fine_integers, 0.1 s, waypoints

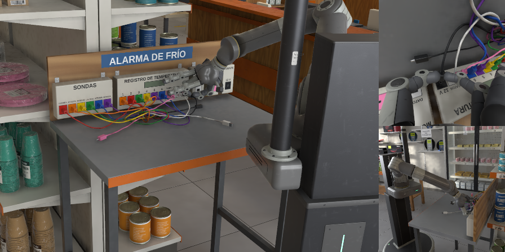R 744 218 53, 36 49 -79, -37 86 36, 6, tips 0 -16 157, 30 125 157, 0 14 159, -30 126 156. Camera -1175 636 687, 91 -20 -36, -20 -98 4
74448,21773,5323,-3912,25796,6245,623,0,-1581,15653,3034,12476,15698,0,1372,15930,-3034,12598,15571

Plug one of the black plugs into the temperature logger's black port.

75179,22115,5335,-3919,25679,6237,0,0,416,14388,3034,12487,15692,0,-1927,13418,-3034,12647,15584
